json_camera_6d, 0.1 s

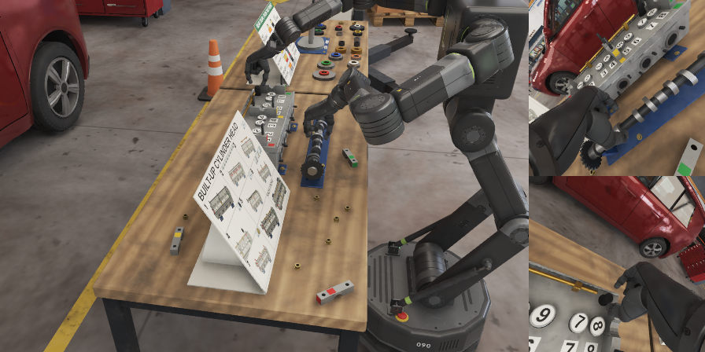R -27 -345 1785, -2 83 55, -93 -22 30, 20, tips 15 23 125, 16 72 126, 6 43 74, -10 40 67, -22 39 59. L 167 -131 1562, 1 84 55, 95 16 -27, 27, tips 15 -17 124, 15 -76 125, 6 -44 74, -10 -40 66, -21 -39 59. Base. Camera 860, -1 -84 -55
{"right": {"position": [-0.027, -0.345, 1.785], "rotation": [-0.368, 0.509, -0.778, -0.930, -0.216, 0.298], "gripper": 0.020, "thumb": [0.015, 0.023, 0.125], "index": [0.016, 0.072, 0.126], "middle": [0.006, 0.043, 0.074], "ring": [-0.010, 0.040, 0.067], "little": [-0.022, 0.039, 0.059]}, "left": {"position": [0.167, -0.131, 1.562], "rotation": [0.318, -0.525, 0.790, 0.948, 0.163, -0.274], "gripper": 0.027, "thumb": [0.015, -0.017, 0.124], "index": [0.015, -0.076, 0.125], "middle": [0.006, -0.044, 0.074], "ring": [-0.010, -0.040, 0.066], "little": [-0.021, -0.039, 0.059]}, "base": [0.000, 0.000, 0.000]}

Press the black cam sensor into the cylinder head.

{"right": {"position": [-0.026, -0.344, 1.785], "rotation": [-0.367, 0.510, -0.778, -0.930, -0.215, 0.298], "gripper": 0.018, "thumb": [0.015, 0.025, 0.125], "index": [0.015, 0.069, 0.126], "middle": [0.006, 0.044, 0.073], "ring": [-0.010, 0.040, 0.067], "little": [-0.022, 0.040, 0.059]}, "left": {"position": [0.167, -0.131, 1.562], "rotation": [0.318, -0.524, 0.790, 0.948, 0.163, -0.274], "gripper": 0.027, "thumb": [0.015, -0.017, 0.124], "index": [0.015, -0.076, 0.125], "middle": [0.007, -0.044, 0.074], "ring": [-0.010, -0.040, 0.066], "little": [-0.021, -0.039, 0.058]}, "base": [0.000, 0.000, 0.000]}
